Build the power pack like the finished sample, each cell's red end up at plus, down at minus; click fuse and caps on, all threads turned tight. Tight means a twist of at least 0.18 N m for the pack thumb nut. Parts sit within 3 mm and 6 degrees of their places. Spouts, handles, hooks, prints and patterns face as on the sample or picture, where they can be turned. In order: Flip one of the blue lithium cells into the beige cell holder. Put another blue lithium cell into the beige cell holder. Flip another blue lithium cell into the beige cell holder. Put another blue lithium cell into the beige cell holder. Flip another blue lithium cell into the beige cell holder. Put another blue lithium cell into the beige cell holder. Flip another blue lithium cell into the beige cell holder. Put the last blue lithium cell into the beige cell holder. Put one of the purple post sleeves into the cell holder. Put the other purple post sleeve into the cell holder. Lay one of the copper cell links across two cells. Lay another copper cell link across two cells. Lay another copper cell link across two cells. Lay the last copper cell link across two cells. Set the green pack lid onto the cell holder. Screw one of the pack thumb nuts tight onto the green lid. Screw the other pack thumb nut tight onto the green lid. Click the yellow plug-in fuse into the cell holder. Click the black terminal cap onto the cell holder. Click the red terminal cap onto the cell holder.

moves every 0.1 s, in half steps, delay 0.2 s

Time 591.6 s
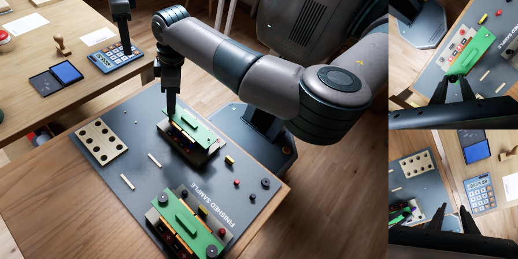C555 R457619408500600500469500595042e451548493 L494639367500600500522500402033e557563309

L503498500500342500500e496490504
L503498500500344500500
L503498500500344500500
L503498500500344500500
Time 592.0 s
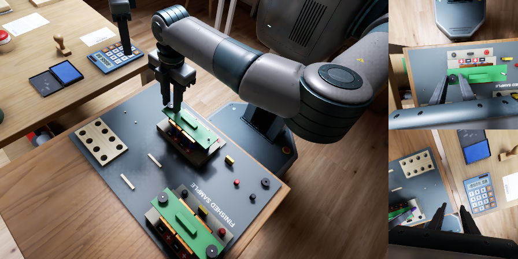C555 R457619408500600500469500595042e451548492 L495639367500600500587500451033e557561310

L503498500500342500500e499486504
L503498500499342501500
L503498500499342501500
L501496501499342501500
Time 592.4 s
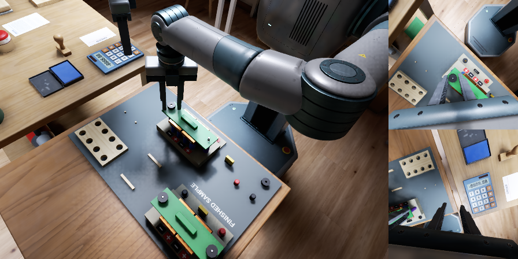C555 R457619408500600500469500595042e451548493 L495639367501600500595499531033e557559310

L501498501501344501500
L503500500501344501500
L503500500501344501500
L503498500500342500500e496484507
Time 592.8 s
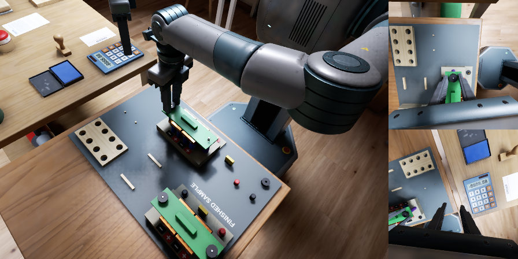C555 R457619408500600500469500595042e451548493 L494639367500600500541500591033e557557310

L503496500500342500500
L503496500500342500500
L503498500500344500500
L503498500500344500500
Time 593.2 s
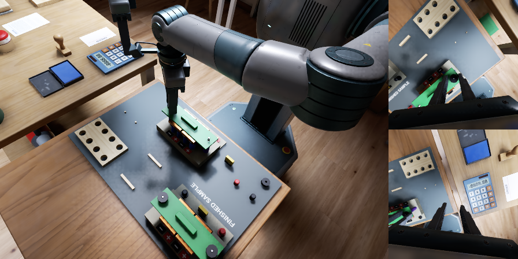C555 R457619408500600500469500595042e451548492 L495639367500600500460500591033e557554311

L503498500500344500500e496478510
L503498500500342500500
L501498501500342500500
L503498500500350500500
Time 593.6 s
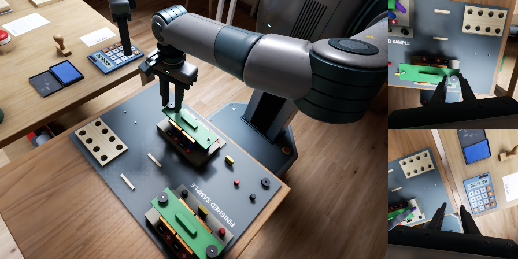C555 R457619408500600500469500595042e451548492 L495639367500600500405500532033e557551312

L503498500500388500500
L503498500
hold
hold
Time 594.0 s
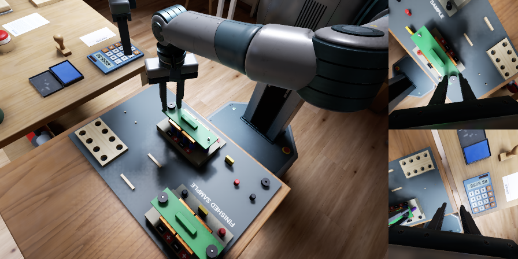C555 R457619408500600500469500595042e451548492 L495639367500600500408500460033e556548313

hold
hold
L503498500500500500467
hold
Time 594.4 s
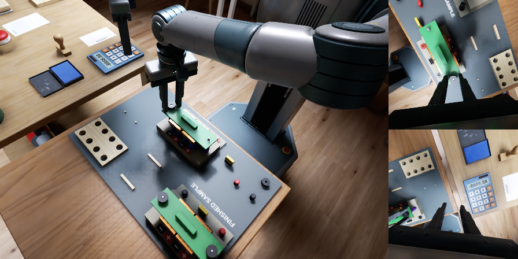C555 R457619408500600500469500595042e451548492 L494639367500600500411500454033e556547313

L503498500
hold
L503498500500508500500
L503498500500546500500
L503498500500590500500
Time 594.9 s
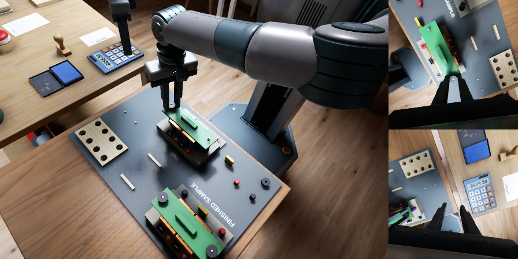C555 R457619408500600500469500595042e451548492 L494639367500600500411500454025e556547313

L503498500500628500500
L503498500500646500500
L504498501500654500500
L504498501500656500500e500522494
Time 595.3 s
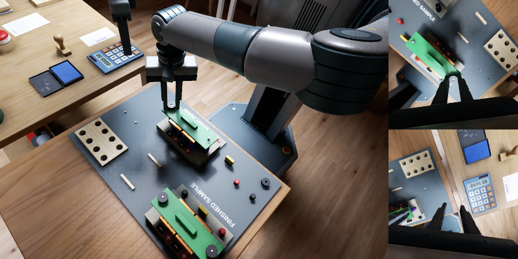C555 R457619408501600500469500595042e451548493 L494639367500600500400500507025e556550312

L506498500500658500500
L506498500500658500500
L506498500500658500500
L507498498500656500500
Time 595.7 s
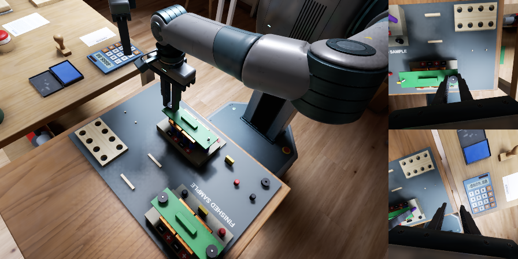C555 R457619408500600500469500595042e451548493 L494639367500600500438500579025e556554311

L506498497500656500500
L506500497500656500500
L506500497500658500500e500516497
L506500497500658500500
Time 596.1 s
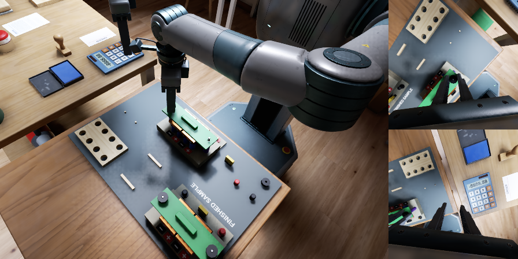C555 R457619408500600500469500595042e451548493 L494639367500600500516500599025e556557310

L507500495500658500500
L505500494499658499500
L505498494499656499500
L505498494499656499500
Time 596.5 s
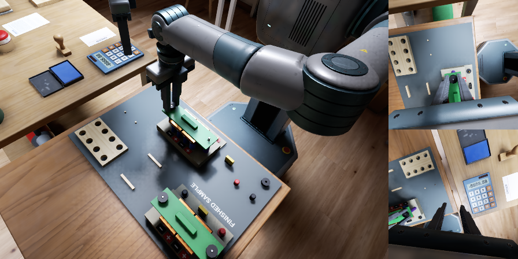C555 R457619408500600500469500595042e451548492 L494639368500600501584500554025e557559310

L505498494497656500500
L504498496497658500500
L504498496499658501500
L504498496499658501500e500506500
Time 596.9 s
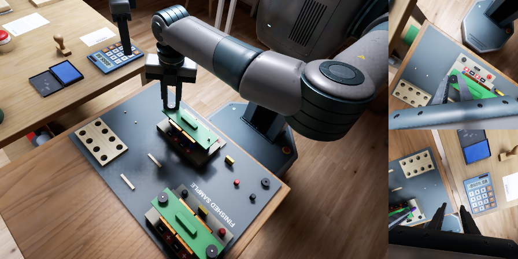C555 R457619408500600500469500595042e451548492 L494639367500600500597500474025e557562309

L501500496499656501500
L501500496499656501500
L501500496499656501500
L500500497499658501500
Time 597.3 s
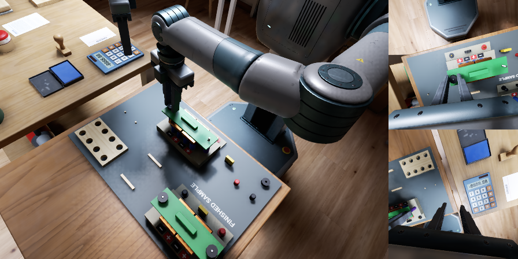C555 R457619408500600500469500595042e451549492 L495639367500600500546500411025e557563309

L501500499500658500500
L501500499501650501500
L501500499501610501500
L500500500501566501500
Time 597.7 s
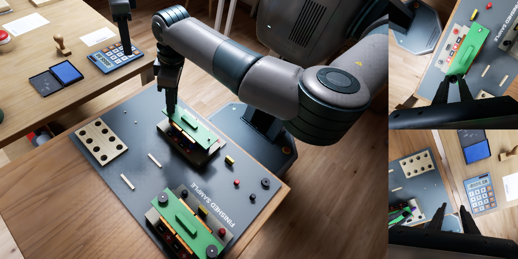C555 R457619408500600500469500595042e451549492 L495639367500600500465500406025e557564309

hold
hold
hold
L501498501
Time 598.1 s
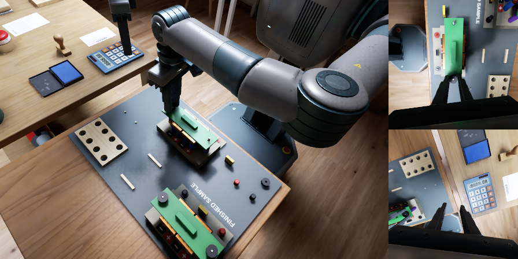C555 R457619408500600500469500595042e451549492 L495639367500600500440500420025e557565309

L501498501500498500510
L501498501501498501508
hold
hold
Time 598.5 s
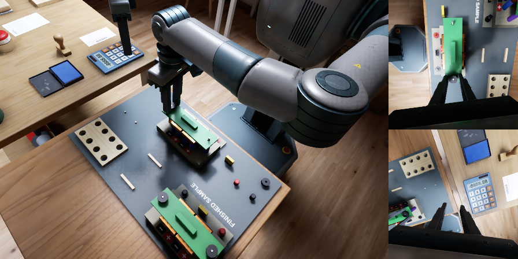C555 R457619408500600500469500595042e451549493 L494639367500600499440500420033e557565309

L503498500500492500500
L503498500500454500500
L503500500500410500500e497492503
L503498500500372500500
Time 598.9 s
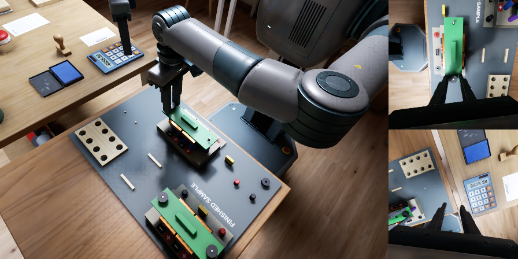C555 R457619408500600500469500595042e451549493 L494639367500600500444500417033e557565309

L503498500500354500500
L503498500500346500500
L503498500500344500500
L503498500500342500500
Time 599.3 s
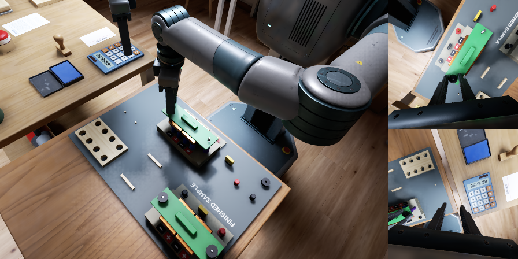C555 R457619408500600500469500595042e451548493 L494639367500600500512500401033e557563309

L503498500500342500500
L503498500500342500500e497492503
L503498500500344500500
L503498500501344501500
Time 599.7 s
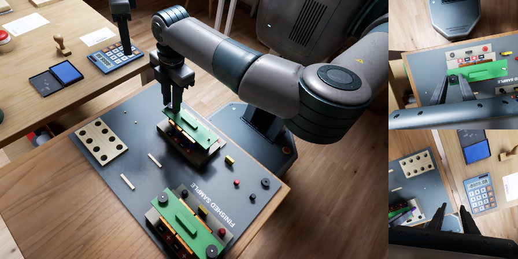C555 R457619408500600500469500595042e451548493 L495639367500600500582499442033e557562310

L501498501500344503500e500486503
L503498500499342501500
L503498500500342500500
L503498500500342500500
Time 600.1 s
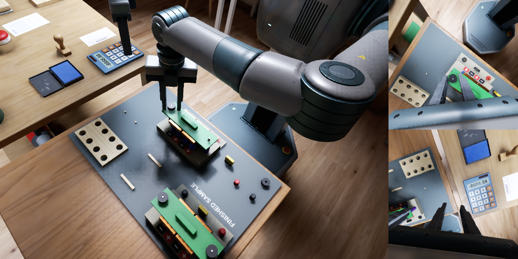C555 R457619408500600500469500595042e451548493 L494639367500600500598500521033e557560310

L501498501501342501500
L503498500500342500500
L503498500500344500500
L503498500500344500500e497482506
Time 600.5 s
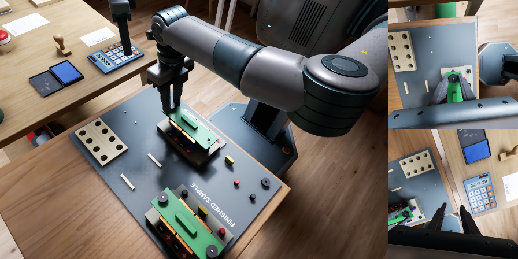C555 R457619408500600500469500595042e451548493 L494639367500600500550500587033e557558310

L503498500500344500500
L503498500499342501500
L503498500500342500500
L503498500500342500500
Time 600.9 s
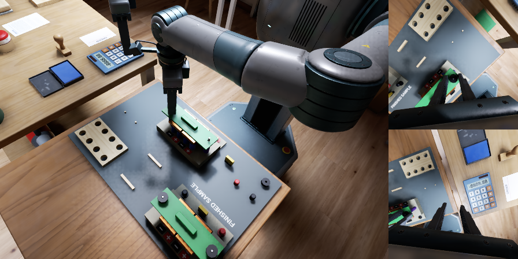C555 R457619408500600500469500595042e451548492 L495639367500600500469500595033e557555311

L501498501500344500500
L501498501500344500500
L503498500500344500500e496478510
L503498500500342500500
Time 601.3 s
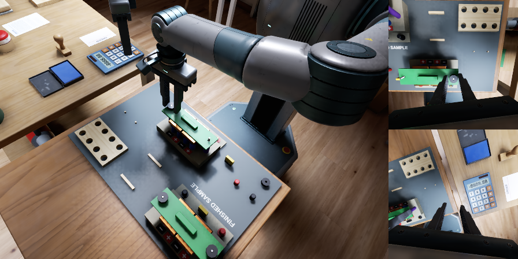C555 R457619408500600500469500595042e451548492 L494639367500600500409500541033e556553311

L503498500500350500500
L503498500500388500500
hold
hold
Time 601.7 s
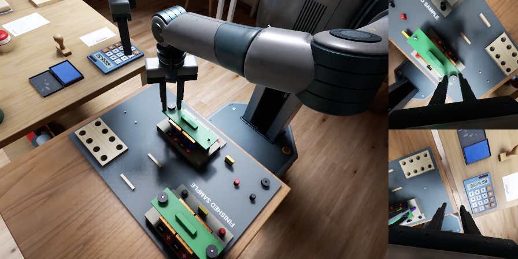C555 R457619408500600500469500595042e451548493 L494639367500600500406500465033e556549313

hold
hold
hold
L503498500499500501467
